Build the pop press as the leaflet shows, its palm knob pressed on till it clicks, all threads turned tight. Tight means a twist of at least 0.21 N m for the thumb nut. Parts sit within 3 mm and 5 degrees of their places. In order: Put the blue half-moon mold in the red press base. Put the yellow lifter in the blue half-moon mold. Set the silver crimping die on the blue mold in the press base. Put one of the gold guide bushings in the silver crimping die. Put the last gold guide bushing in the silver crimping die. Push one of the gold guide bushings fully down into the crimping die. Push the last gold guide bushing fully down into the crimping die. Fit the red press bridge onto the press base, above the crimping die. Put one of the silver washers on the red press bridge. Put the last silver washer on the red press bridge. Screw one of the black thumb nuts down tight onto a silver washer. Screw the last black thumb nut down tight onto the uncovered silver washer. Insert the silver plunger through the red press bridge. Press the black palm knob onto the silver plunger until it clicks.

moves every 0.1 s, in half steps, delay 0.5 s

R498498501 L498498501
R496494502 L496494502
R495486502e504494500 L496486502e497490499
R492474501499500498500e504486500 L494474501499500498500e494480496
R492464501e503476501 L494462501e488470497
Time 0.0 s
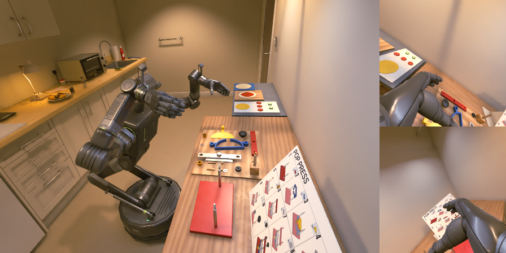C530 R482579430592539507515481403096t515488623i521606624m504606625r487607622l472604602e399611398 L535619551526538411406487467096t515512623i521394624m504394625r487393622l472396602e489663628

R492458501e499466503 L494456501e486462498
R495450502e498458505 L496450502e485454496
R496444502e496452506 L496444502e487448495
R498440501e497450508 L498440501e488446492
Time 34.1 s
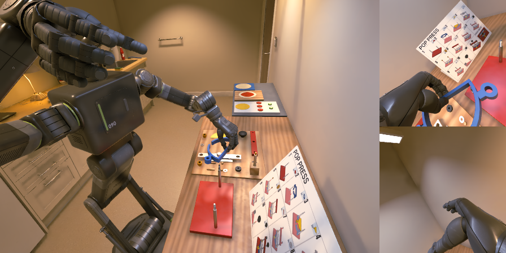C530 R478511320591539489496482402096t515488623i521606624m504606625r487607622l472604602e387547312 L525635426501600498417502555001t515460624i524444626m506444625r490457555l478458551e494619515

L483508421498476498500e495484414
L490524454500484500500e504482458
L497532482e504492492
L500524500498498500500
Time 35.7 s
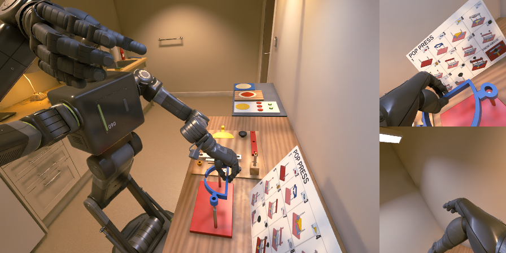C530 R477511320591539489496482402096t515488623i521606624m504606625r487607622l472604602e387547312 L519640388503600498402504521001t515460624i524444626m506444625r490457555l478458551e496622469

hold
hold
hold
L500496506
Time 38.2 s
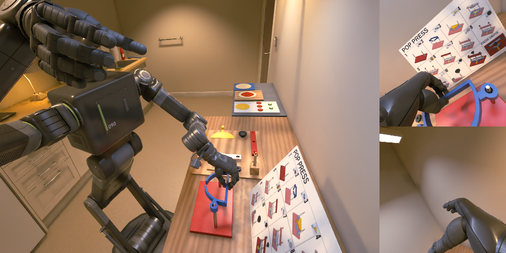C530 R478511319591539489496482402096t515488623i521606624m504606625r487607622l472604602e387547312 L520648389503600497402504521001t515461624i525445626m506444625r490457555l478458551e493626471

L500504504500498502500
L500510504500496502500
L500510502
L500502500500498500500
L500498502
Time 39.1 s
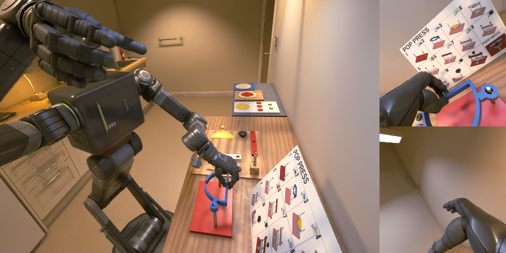C530 R477511320591539489496482402096t515488623i521606624m504606625r487607622l472604602e387547312 L519648389502600497402503519001t515461624i525445626m506444625r490457555l478458551e493625470

L498496506
L496496506
L496498504
L496498500
L498498498
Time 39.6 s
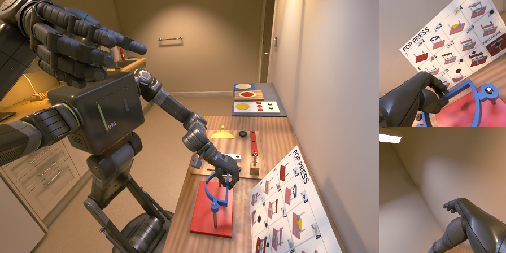C530 R477511320591539489496482402096t515488623i521606624m504606625r487607622l472604602e387547312 L520648389502600497402503519001t515461624i525445626m506444625r490457555l478458551e493625470

hold
L502498500
hold
L504496502
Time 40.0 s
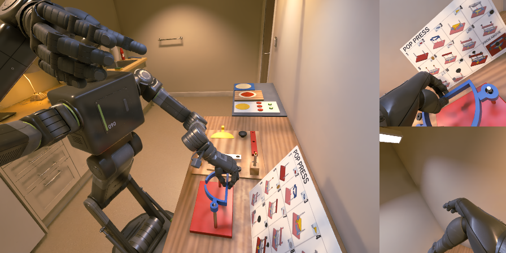C530 R477511320591539489496482402096t515488623i521606624m504606625r487607622l472604602e387547312 L519648389502600497402503518001t515460624i525445626m506444625r490457555l478458551e493626471

L502496504
L502498506
L498498508i493528484
hold
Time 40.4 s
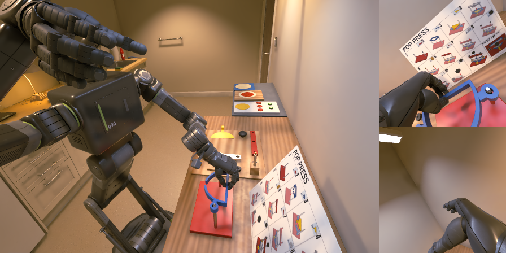C530 R478511319591539489496482402096t515488623i521606624m504606625r487607622l472604602e387547312 L519648388502600498402503519001t515461624i525445626m506444625r490457555l478458551e493625470

L496496504
L496498502
L496498500
hold
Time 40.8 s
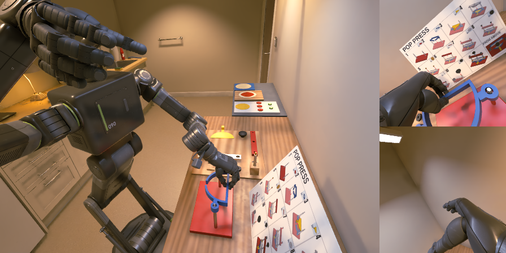C530 R477511320591539489496482402096t515488623i521606624m504606625r487607622l472604602e387547312 L520648389502600498402503519001t515461624i525445626m506444625r490457555l478458551e493625470

hold
L502498502
hold
hold
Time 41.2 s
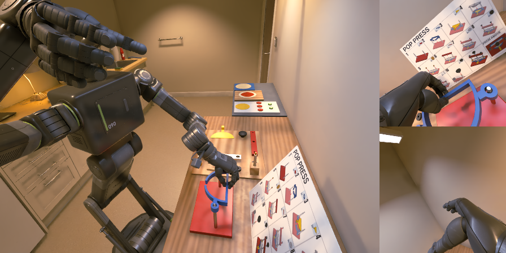C530 R477511320591539489496482402096t515488623i521606624m504606625r487607622l472604602e387547312 L519648389502600497402503519001t515460624i523445626m506444625r490457555l478458551e493626470

hold
L500504504
L498510504e502498504
hold
L500502502
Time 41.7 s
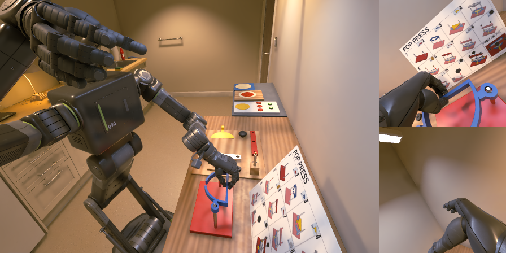C530 R477511320591539489496482402096t515488623i521606624m504606625r487607622l472604602e387547312 L520648389502600498402503519001t515460624i523444626m506444625r490457555l478458551e493626470

hold
hold
hold
L500492504
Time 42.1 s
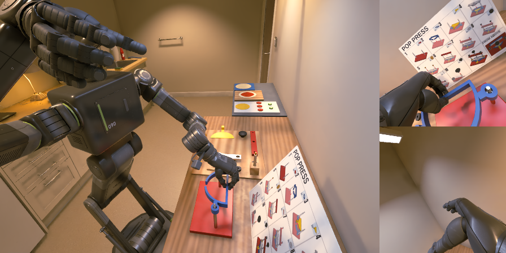C530 R477511320591539489496482402096t515488623i521606624m504606625r487607622l472604602e387547312 L519649389502600498402503519001t515460624i523444626m506444625r490457555l478458551e493626470

L500484504
L500480504
L500480502
hold
hold
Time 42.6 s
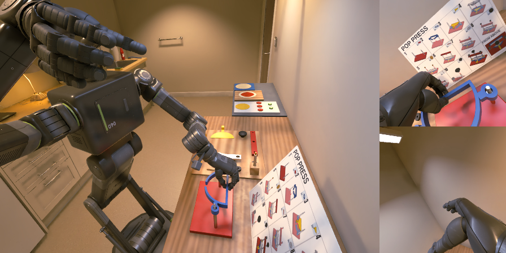C530 R477511320591539489496482402096t515488623i521606624m504606625r487607622l472604602e387547312 L519650389502600498402503519001t515460624i523444626m506444625r490457555l478458551e493625471

hold
hold
hold
L498500504500502500500
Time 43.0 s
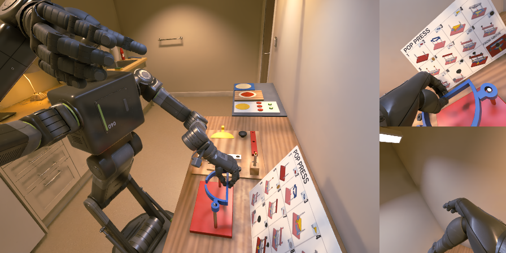C530 R478511320591539489496482402096t515488623i521606624m504606625r487607622l472604602e387547312 L520646389502600497402503518001t515460624i523444626m506444625r490457555l478458551e494624470

L498502504498504500500
L498506504498504500500
L500506502
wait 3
L500498502
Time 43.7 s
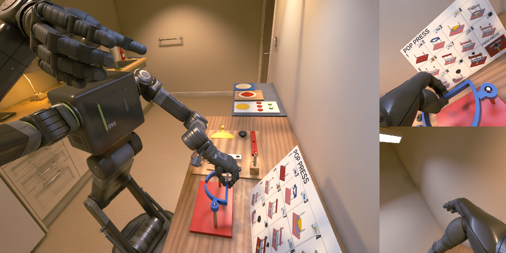C530 R477511320591539489496482402096t515488623i521606624m504606625r487607622l472604602e387547312 L519647389502600497402503520001t515460624i523444626m506444625r490457555l478458551e494625471

hold
L500498504
L500498506
L498498506
L496496506
L494496504
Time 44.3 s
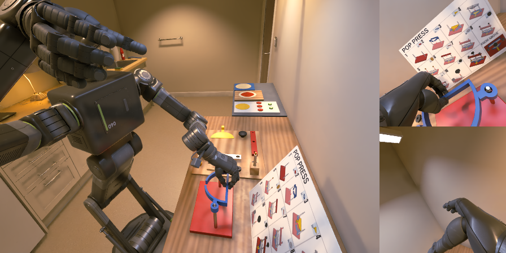C530 R477511320591539489496482402096t515488623i521606624m504606625r487607622l472604602e387547312 L519648388502600497402503521001t515460624i523444626m506444625r490457555l478458551e494625471

L496498500
L496498498
L500498496
hold
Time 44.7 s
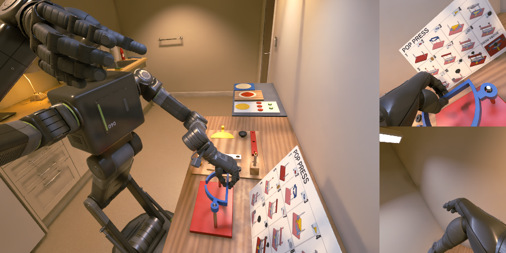C530 R477511320591539489496482402096t515488623i521606624m504606625r487607622l472604602e387547312 L519648389502600497402503521001t515460624i523444626m506444625r490457555l478458551e494625471

L504498500
L506498504
L506496506
L502498508
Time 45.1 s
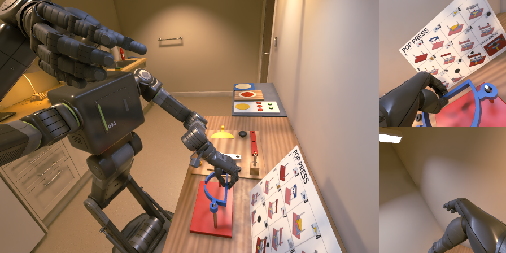C530 R478511320591539489496482402096t515488623i521606624m504606625r487607622l472604602e387547312 L519648388502600497402503520001t515460624i523444626m506444625r490457555l478458551e493625471

L498498508
L496498508t507455471i494528484m498524484
L494496506
L494498502
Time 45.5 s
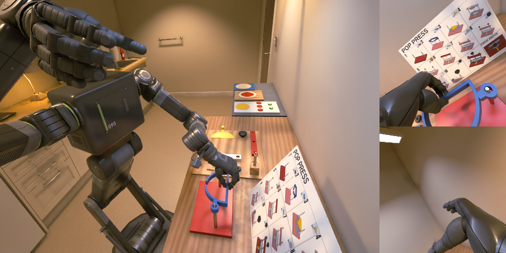C530 R477511320591539489496482402096t515488623i521606624m504606625r487607622l472604602e387547312 L520648388502600497402503521001t515460624i523444626m506444625r490457555l478458551e493625471

L494498498
hold
L500498500
L502498502
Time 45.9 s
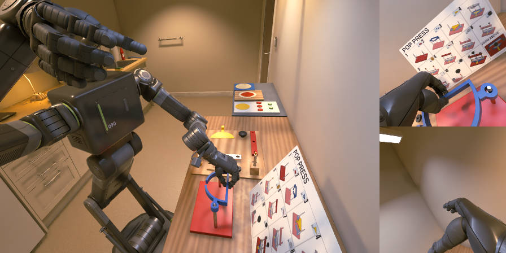C530 R477511320591539489496482402096t515488623i521606624m504606625r487607622l472604602e387547312 L520648389502600497402503521001t515461624i524445626m506444625r490457555l478458551e494625472

hold
hold
L502504504
L500510504
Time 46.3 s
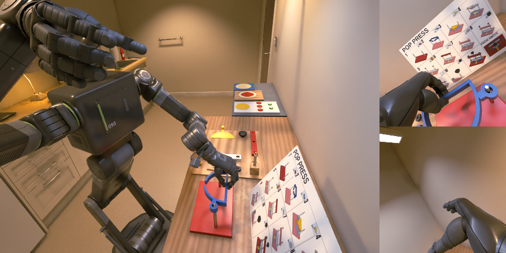C530 R478511320591539489496482402096t515488623i521606624m504606625r487607622l472604602e387547312 L519648389502600497402503520001t515461624i524445626m506444625r490457555l478458551e493625471

L500510504
hold
hold
hold
